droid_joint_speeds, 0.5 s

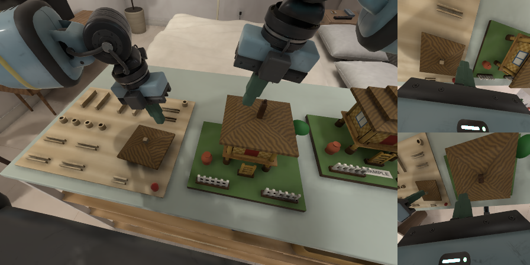R joints 134 23 -85 97 105 -89 76, 485 -30 231, 5 17 -98, 2 -99 -17, 0. L joints 122 49 -87 113 -83 81 -116, 482 177 133, 6 -22 -97, -1 -98 22, 0. Torso joints 383. Base. Head 11 51. Camera 197 15 460, 62 13 -78, 20 -98 0

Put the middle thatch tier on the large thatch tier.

[-0.18, -0.45, -0.13, -0.19, -0.18, 0.21, 0.23, 1.00, -0.19, 0.48, -0.03, 0.06, -0.04, -0.03, -0.43, 1.00, -0.001, 0.000, 0.000, 0.000, 0.00, 0.00]
